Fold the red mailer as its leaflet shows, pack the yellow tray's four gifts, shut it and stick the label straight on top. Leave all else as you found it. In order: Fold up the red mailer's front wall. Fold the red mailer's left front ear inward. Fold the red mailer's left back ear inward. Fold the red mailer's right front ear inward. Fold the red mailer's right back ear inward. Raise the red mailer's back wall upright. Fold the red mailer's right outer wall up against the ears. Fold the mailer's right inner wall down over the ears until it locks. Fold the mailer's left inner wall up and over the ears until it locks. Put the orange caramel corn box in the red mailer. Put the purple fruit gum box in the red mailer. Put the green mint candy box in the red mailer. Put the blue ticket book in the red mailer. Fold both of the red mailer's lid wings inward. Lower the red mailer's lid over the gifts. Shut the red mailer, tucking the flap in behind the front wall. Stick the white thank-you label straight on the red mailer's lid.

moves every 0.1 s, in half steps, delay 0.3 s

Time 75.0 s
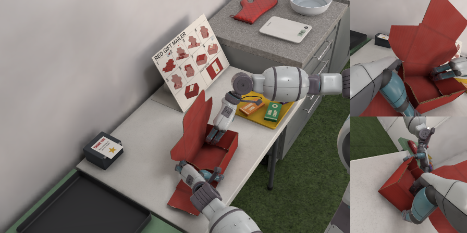C544 R516819554463591517454498411040t522527653i530589655m506586654e654768565 L500819510540563567585500448119t522518648i529361644m506363648e561783363

R510504511492502536500t500503500i500496500 Lt498474505m498512503
R509502515479502530500t500503500i500495500m500497500
R507500517472502527500t500504499i500494499
R505496517467502524500t500505499i500493499m500495499
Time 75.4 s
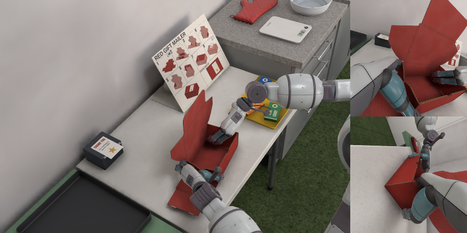C544 R517821555442578524454493411033t522531652i530586654m506583654e667771561 L500819510540563567585500448119t522518648i530361644m506363648e561783363

R507498515467502522500t500506499i500493499m500494499 Lt498476505i501515506m498511502
R504498513474502516500t500505500i500494499
Rt500506499i500494499m500493498 Lt498477505i501514505
Rt500506499i500494499m500492498
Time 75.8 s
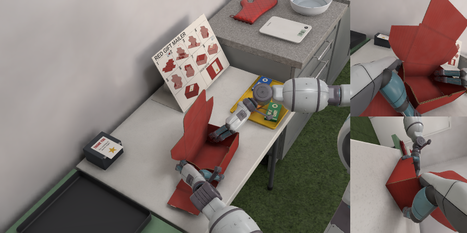C544 R518820556430570510457469416025t522536651i530582654m506582655e673775555 L500819510541563566585500448119t522518648i530361644m506363649e561783363

Rt500506499i500494499m500492498 Lt498478505i501513505m498510502
Rt500506499i500494499m500492498 Lm498509502
Rt500507499i500495499m500492498
Rt500508498i500494499m500491498 Lt499479505
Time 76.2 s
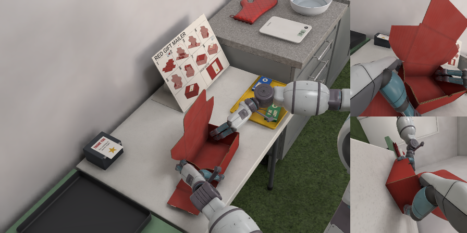C544 R518820557426567505458460419014t522543651i530575653m506579655e674778551 L500819510541563566585500448119t522519648i530361645m506364649e561783363

Rt501510497i500493498m500490497
Rt501511497i500493498m501489497
Rt501513496i499493498m501489496 Li500512504
Rt501514496i499492498m501489496
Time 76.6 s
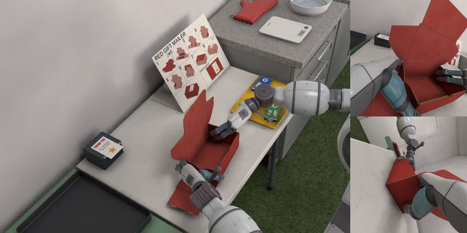C544 R519820557426567505458460418009t522545651i530571653m505576655e674778551 L500819510540563566585500448119t522519648i531361645m506364649e561783363

R501496504490500502500t501515495i499491497m500488495
R503494506480498503500t502516494m500487495
R503492506470496505500t502517494i500491497
R503490506466494506500t503518494i500490497e480508489
